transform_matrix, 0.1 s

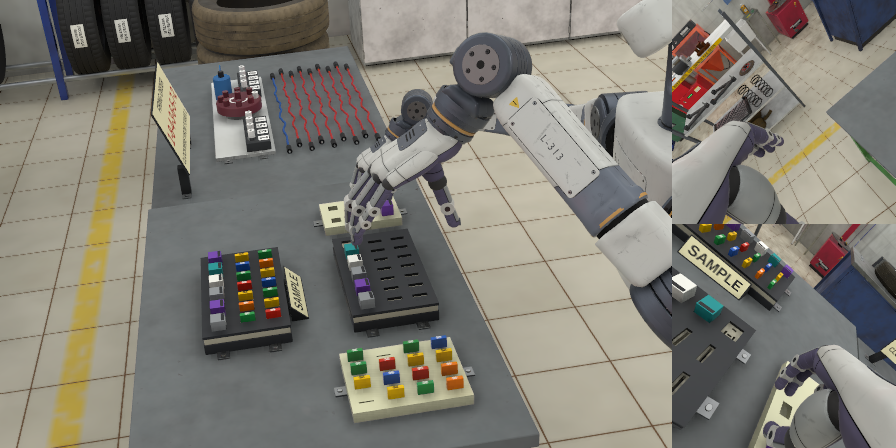R 504 -570 944, -1 -1 -100, 99 12 -1, 36, tips 15 21 124, 23 72 125, 7 73 125, -10 41 65, -22 39 59. L 501 304 1366, 0 0 -100, -100 0 0, 96, tips 15 12 123, 21 -106 124, 4 -106 125, -13 -107 122, -28 -104 102. Base. Camera 563 1287 1922, 2 -87 -49, -100 2 -8
right matrix: -0.118 0.993 -0.007 0.504 0.993 0.118 -0.005 -0.570 -0.004 -0.007 -1.000 0.944; gripper: 0.036; thumb: 0.015 0.021 0.124; index: 0.023 0.072 0.125; middle: 0.007 0.073 0.125; ring: -0.010 0.041 0.065; little: -0.022 0.039 0.059
left matrix: 0.001 -1.000 0.000 0.501 -1.000 -0.001 -0.001 0.304 0.001 0.000 -1.000 1.366; gripper: 0.096; thumb: 0.015 0.012 0.123; index: 0.021 -0.106 0.124; middle: 0.004 -0.106 0.125; ring: -0.013 -0.107 0.122; little: -0.028 -0.104 0.102
base: 0.000 0.000 0.000

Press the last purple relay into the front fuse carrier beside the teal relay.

right matrix: -0.110 0.994 -0.001 0.485 0.994 0.110 0.000 -0.613 0.000 -0.001 -1.000 0.942; ring: -0.010 0.041 0.066
left matrix: 0.001 -1.000 0.000 0.501 -1.000 -0.001 0.000 0.303 0.000 0.000 -1.000 1.366
